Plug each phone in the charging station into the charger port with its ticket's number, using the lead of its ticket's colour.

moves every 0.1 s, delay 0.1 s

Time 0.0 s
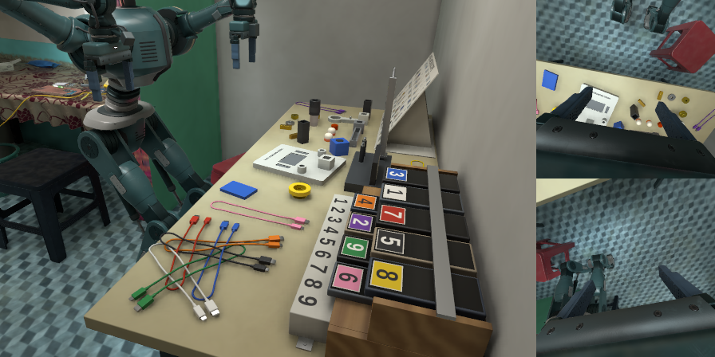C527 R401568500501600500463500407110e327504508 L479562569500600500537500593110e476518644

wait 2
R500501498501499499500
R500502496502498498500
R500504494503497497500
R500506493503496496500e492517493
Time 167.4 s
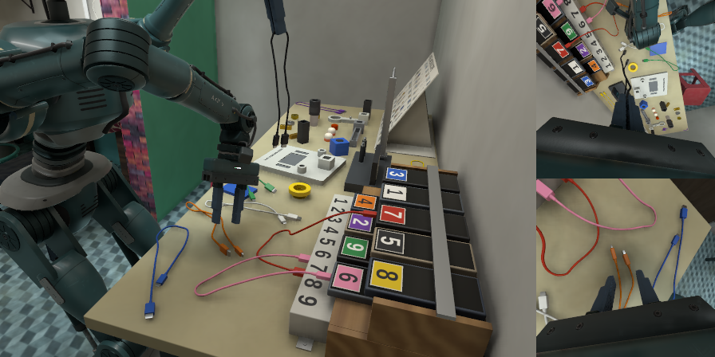C527 R477614423490591459417469453036e445526395 L503525453522597514447500585002e463492513

R494485470506494494500e475480464 L498512491499490502500
R491487462508492491500 L496515486498488502500
R489485460509492491500 L494517482497488503500
R489485463509493492500e453501445 L493519480497488503500
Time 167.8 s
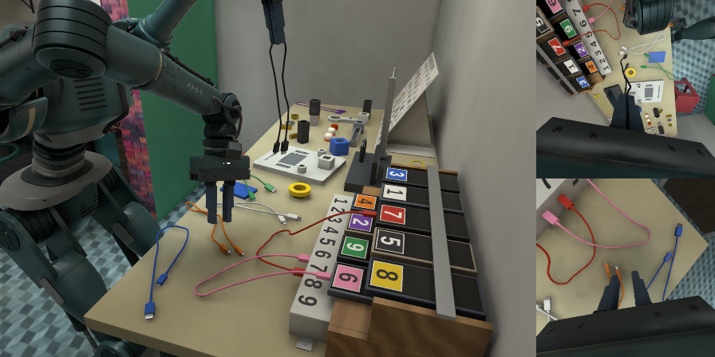C527 R475607411501594466419481444022e434518380 L502530449517597515436500577002e464494509

R490487466508493492500e453508452 L493521481497490503500
R491489470507495494500e457507463 L494521485497492503500
R493491477504497496500 L495518491497495502500
R496495486502498498500 L497513496498498501500
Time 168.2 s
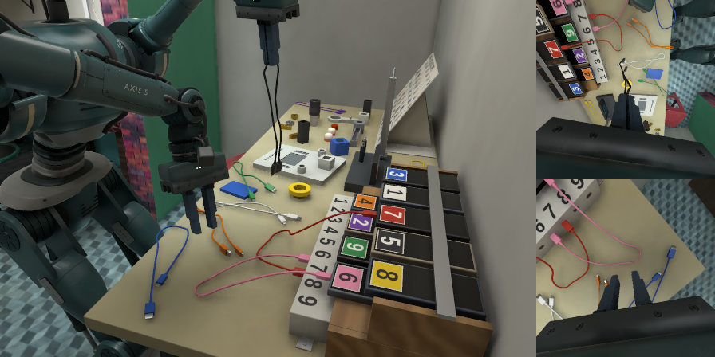C527 R470602397515597479424498435022e414519360 L499539441510599512425500566002e465498503

R498499494
hold
hold
hold
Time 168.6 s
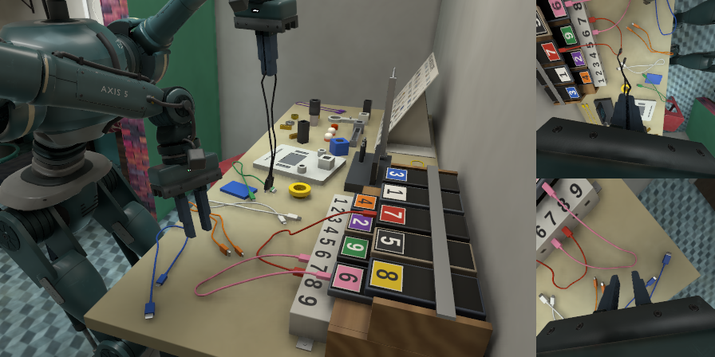C527 R469600393518597481426500433022e409520356 L498542440509599511424500565002e466499504

hold
hold
hold
hold
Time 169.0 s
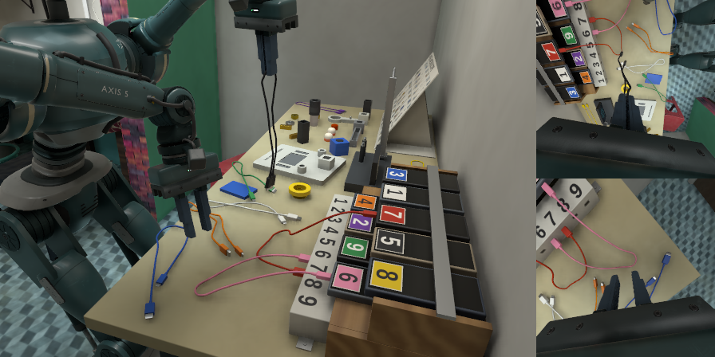C527 R469600393517597481425500433022e409520356 L498542440509599511424500565002e466499504

hold
hold
hold
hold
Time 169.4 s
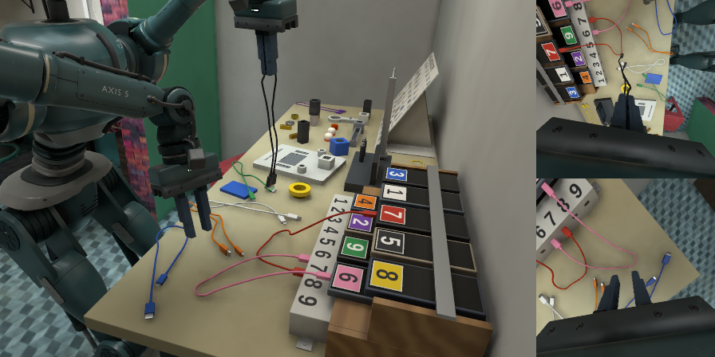C527 R469600393517597481425500433022e409520356 L498542440509599511424500565002e466499504

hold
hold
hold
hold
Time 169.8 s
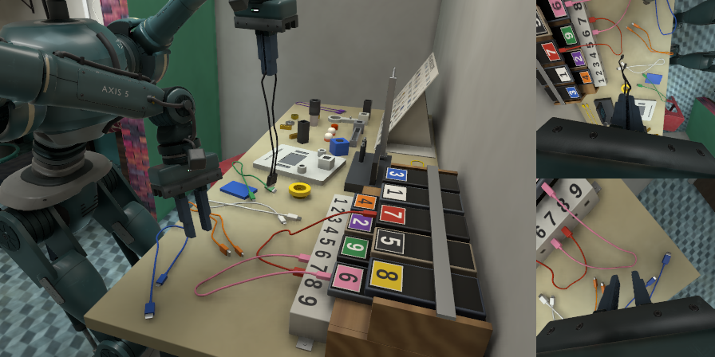C527 R469600393517597481425500433022e409520356 L498542440509599511424500565002e466499504

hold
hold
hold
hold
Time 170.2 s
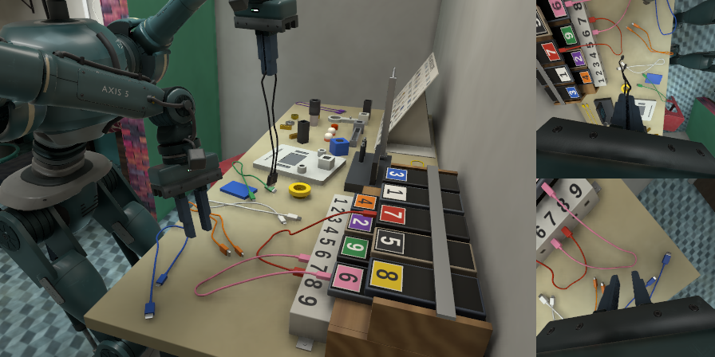C527 R469600393517597481425500433022e409520356 L498542440509599511424500565002e466499504

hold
L498505498
L497511496
L497517494
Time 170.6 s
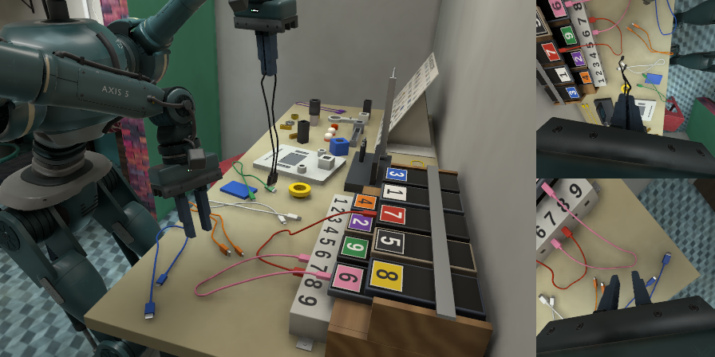C527 R469600393517597481425500433022e409520356 L498542440509599511424500565002e466499504

L497521493e501504497
L493526495
L489529498
L486532502
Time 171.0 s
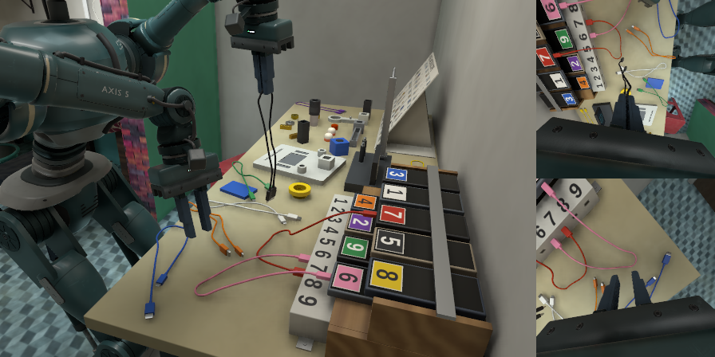C527 R469600393517597481425500433022e409520356 L496552438509599511424500565002e467501503

L483534505
L479535510
L475533515e503497516
L473530520e501494518
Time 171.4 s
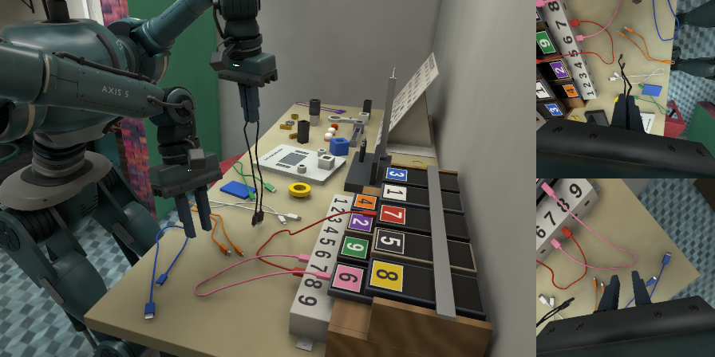C527 R469600393517597481425500433022e409520356 L489567440509599511424500565002e470502508

L471529523
L471529524
L471530524
L472532523
